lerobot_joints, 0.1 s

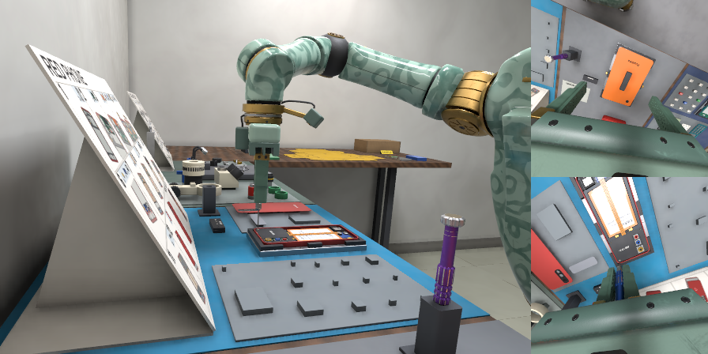R joints 141 51 -127 101 -100 91 -146, 558 -304 77, 0 0 -100, 33 94 0, 13. L joints 139 44 -95 97 159 -129 101, 535 224 234, 0 0 -100, 0 100 0, 110. Torso joints 141. Base. Camera 807 268 221, -40 -90 -18, -91 40 5
{"right_j1.pos": 140.7, "right_j2.pos": 51.2, "right_j3.pos": -126.6, "right_j4.pos": 101.1, "right_j5.pos": -99.7, "right_j6.pos": 90.8, "right_j7.pos": -145.8, "right_grip.pos": 12, "left_j1.pos": 138.7, "left_j2.pos": 43.9, "left_j3.pos": -95.0, "left_j4.pos": 97.2, "left_j5.pos": 159.2, "left_j6.pos": -128.5, "left_j7.pos": 101.0, "left_grip.pos": 100, "t1.pos": 141.1, "forward.pos": 0.0, "left.pos": 0.0, "turn_left.pos": 0.0}

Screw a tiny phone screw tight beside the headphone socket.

{"right_j1.pos": 140.5, "right_j2.pos": 51.4, "right_j3.pos": -126.7, "right_j4.pos": 101.4, "right_j5.pos": -99.8, "right_j6.pos": 90.5, "right_j7.pos": -145.7, "right_grip.pos": 0, "left_j1.pos": 138.6, "left_j2.pos": 43.9, "left_j3.pos": -95.0, "left_j4.pos": 97.2, "left_j5.pos": 159.2, "left_j6.pos": -128.5, "left_j7.pos": 101.0, "left_grip.pos": 100, "t1.pos": 141.1, "forward.pos": 0.0, "left.pos": 0.0, "turn_left.pos": 0.0}
